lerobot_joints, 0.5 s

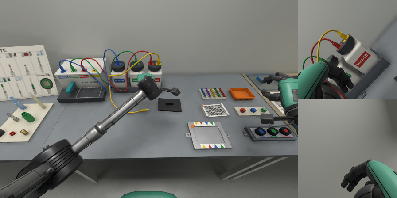R joints 8 112 -48 127 -48 -61 149, 467 -449 256, 80 -17 -57, 56 -12 82, 22, tips 15 28 124, 24 65 125, 7 65 125, -10 40 66, -21 39 60. L joints 38 9 -49 97 -14 -81 42, 567 12 150, 32 19 -93, -95 9 -31, 22, tips 15 -28 124, 23 -65 125, 7 -66 125, -10 -40 66, -21 -39 59. Torso joints 311. Base. Head 0 43. Camera 109 0 567, 68 0 -73, 0 -100 0
{"right_j1.pos": 7.9, "right_j2.pos": 111.7, "right_j3.pos": -47.6, "right_j4.pos": 126.7, "right_j5.pos": -47.6, "right_j6.pos": -61.1, "right_j7.pos": 148.7, "right_grip.pos": 23, "right_thumb_x.pos": 15.2, "right_thumb_y.pos": 28.0, "right_thumb_z.pos": 124.3, "right_index_x.pos": 23.8, "right_index_y.pos": 65.0, "right_index_z.pos": 125.0, "right_middle_x.pos": 6.5, "right_middle_y.pos": 65.4, "right_middle_z.pos": 125.1, "right_ring_x.pos": -9.9, "right_ring_y.pos": 40.0, "right_ring_z.pos": 66.3, "right_little_x.pos": -21.4, "right_little_y.pos": 38.8, "right_little_z.pos": 59.8, "left_j1.pos": 38.4, "left_j2.pos": 9.1, "left_j3.pos": -49.0, "left_j4.pos": 96.5, "left_j5.pos": -14.0, "left_j6.pos": -80.5, "left_j7.pos": 41.5, "left_grip.pos": 23, "left_thumb_x.pos": 15.4, "left_thumb_y.pos": -28.3, "left_thumb_z.pos": 124.5, "left_index_x.pos": 23.3, "left_index_y.pos": -64.9, "left_index_z.pos": 124.9, "left_middle_x.pos": 6.7, "left_middle_y.pos": -65.5, "left_middle_z.pos": 125.2, "left_ring_x.pos": -10.3, "left_ring_y.pos": -40.0, "left_ring_z.pos": 66.0, "left_little_x.pos": -21.3, "left_little_y.pos": -39.4, "left_little_z.pos": 59.3, "t1.pos": 311.0, "forward.pos": 0.0, "left.pos": 0.0, "turn_left.pos": 0.0, "pan.pos": 0.1, "tilt.pos": 43.3}

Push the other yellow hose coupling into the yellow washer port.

{"right_j1.pos": 7.9, "right_j2.pos": 111.8, "right_j3.pos": -47.6, "right_j4.pos": 126.7, "right_j5.pos": -47.6, "right_j6.pos": -61.1, "right_j7.pos": 148.8, "right_grip.pos": 23, "right_thumb_x.pos": 14.8, "right_thumb_y.pos": 27.7, "right_thumb_z.pos": 123.8, "right_index_x.pos": 23.8, "right_index_y.pos": 64.9, "right_index_z.pos": 125.0, "right_middle_x.pos": 6.4, "right_middle_y.pos": 66.0, "right_middle_z.pos": 125.0, "right_ring_x.pos": -10.0, "right_ring_y.pos": 39.9, "right_ring_z.pos": 66.3, "right_little_x.pos": -21.1, "right_little_y.pos": 38.8, "right_little_z.pos": 59.8, "left_j1.pos": 35.0, "left_j2.pos": 11.9, "left_j3.pos": -44.6, "left_j4.pos": 94.3, "left_j5.pos": -1.6, "left_j6.pos": -82.8, "left_j7.pos": 57.7, "left_grip.pos": 23, "left_thumb_x.pos": 15.4, "left_thumb_y.pos": -28.6, "left_thumb_z.pos": 124.4, "left_index_x.pos": 23.4, "left_index_y.pos": -65.3, "left_index_z.pos": 125.0, "left_middle_x.pos": 6.5, "left_middle_y.pos": -66.0, "left_middle_z.pos": 125.3, "left_ring_x.pos": -10.3, "left_ring_y.pos": -40.1, "left_ring_z.pos": 66.2, "left_little_x.pos": -21.1, "left_little_y.pos": -39.5, "left_little_z.pos": 59.3, "t1.pos": 310.6, "forward.pos": -0.1, "left.pos": 0.0, "turn_left.pos": 0.0, "pan.pos": 0.1, "tilt.pos": 43.3}
